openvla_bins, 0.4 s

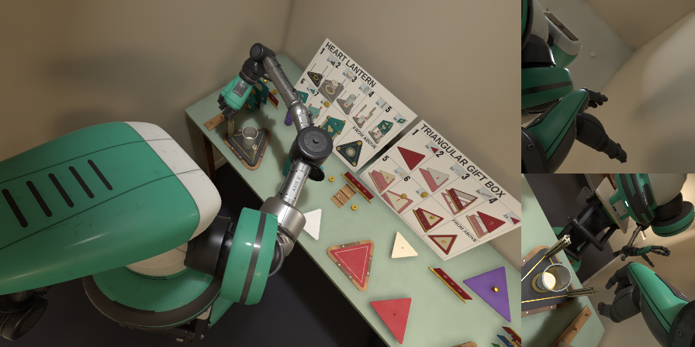R -104 -211 925, -39 24 89, -45 79 -41, 17, tips 15 24 124, 15 70 125, 6 43 74, -9 41 66, -22 39 59. L -486 -67 743, -46 -84 -29, -68 12 73, 96, tips 15 12 123, 21 -106 124, 4 -106 125, -13 -107 122, -28 -104 102. Base. Camera 945, 10 -38 -92

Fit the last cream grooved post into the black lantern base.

128 109 132 121 161 203 46 128 128 128 128 128 128 128 128 128 128 128 128 128 128 128 128 128 128 128 128 128 255 128 128 128 128 128 128 128 128 128 128 128 128 128 128 128 128 128 128
